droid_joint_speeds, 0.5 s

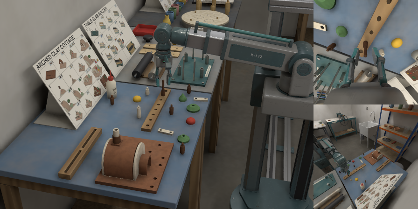R joints 85 98 54 54 0 -98 -115, 101 -561 81, 0 0 -100, 50 -87 0, 36. Torso joints 592. Base. Camera 1691 -149 942, -83 -23 -51, -27 96 0

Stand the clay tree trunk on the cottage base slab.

[0.00, -0.09, -0.003, -0.003, 0.00, 0.09, 0.00, 0.63, 0.000, 0.000, 0.000, 0.000]
